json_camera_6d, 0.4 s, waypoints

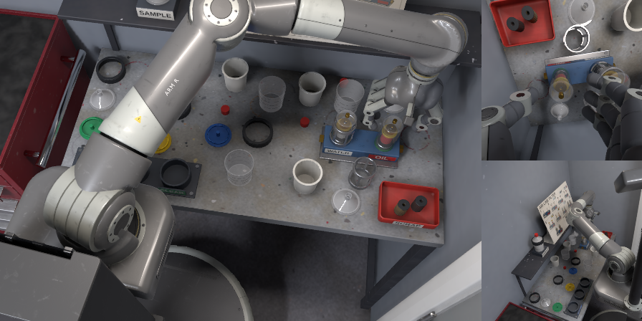R 356 -95 1181, 0 44 90, -94 -31 15, 72, tips 0 -49 176, 30 46 178, 0 46 178, -30 47 178. Base. Camera 1199, -1 -44 -90
{"arm": {"position": [0.356, -0.095, 1.181], "rotation": [-0.346, 0.844, -0.410, -0.938, -0.311, 0.151], "gripper": 0.072, "thumb": [0.000, -0.049, 0.176], "index": [0.030, 0.046, 0.178], "middle": [0.000, 0.046, 0.178], "ring": [-0.030, 0.047, 0.178]}, "base": [0.000, 0.000, 0.000]}

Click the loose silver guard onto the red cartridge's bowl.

{"arm": {"position": [0.309, -0.035, 1.172], "rotation": [-0.259, 0.868, -0.425, -0.966, -0.229, 0.120], "gripper": 0.073, "thumb": [0.000, -0.049, 0.176], "index": [0.030, 0.047, 0.178], "middle": [0.000, 0.047, 0.178], "ring": [-0.030, 0.047, 0.178]}, "base": [0.000, 0.000, 0.000]}
